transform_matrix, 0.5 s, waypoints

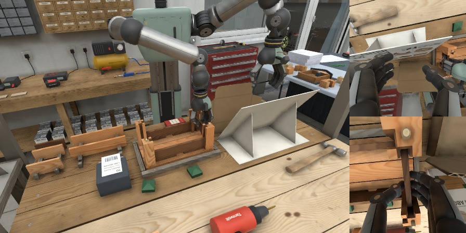R 478 143 981, -1 5 -100, -25 97 5, 6, tips 0 -13 144, 23 11 146, 0 11 146, -23 11 146. L 542 385 1191, 0 0 -100, 0 -100 0, 64, tips 0 42 145, 23 -40 147, 0 -40 147, -23 -40 147. Base. Camera 1257 -44 1498, -86 7 -51, 10 99 -4
right matrix: -0.969 -0.248 -0.015 0.478 -0.249 0.967 0.052 0.143 0.001 0.054 -0.999 0.981; gripper: 0.006; thumb: 0.000 -0.013 0.144; index: 0.023 0.011 0.146; middle: 0.000 0.011 0.146; ring: -0.023 0.011 0.146
left matrix: 1.000 0.000 -0.002 0.542 0.000 -1.000 0.000 0.385 -0.002 0.000 -1.000 1.191; gripper: 0.064; thumb: 0.000 0.042 0.145; index: 0.023 -0.040 0.147; middle: 0.000 -0.040 0.147; ring: -0.023 -0.040 0.147
base: 0.000 0.000 0.000

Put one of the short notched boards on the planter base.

right matrix: -0.968 -0.249 -0.011 0.479 -0.249 0.967 0.053 0.142 -0.003 0.054 -0.999 0.945; gripper: 0.000; thumb: 0.000 0.009 0.133; index: 0.023 -0.003 0.140; middle: 0.000 -0.005 0.138; ring: -0.023 -0.002 0.140
left matrix: 1.000 0.000 -0.002 0.541 0.000 -1.000 0.000 0.385 -0.002 0.000 -1.000 1.190
